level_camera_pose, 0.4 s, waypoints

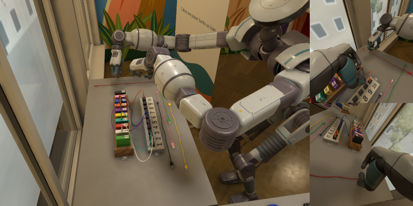R -234 815 1330, 4 99 -10, -24 -9 -97, 6, tips 24 40 134, 26 77 136, 8 54 93. L -67 673 1094, 9 93 37, 94 4 -34, 10, tips 24 -36 134, 26 -80 135, 8 -54 93. Base. Camera 880, 0 61 79, 100 0 0
R441704582504599490476491403006t500500500i500500500m500500500 L483668523509593537594504466010t500500500i500500500m500500500 B500500500

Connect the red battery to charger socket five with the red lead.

R439714583501600498506497400005 L483664523514592536589504455010
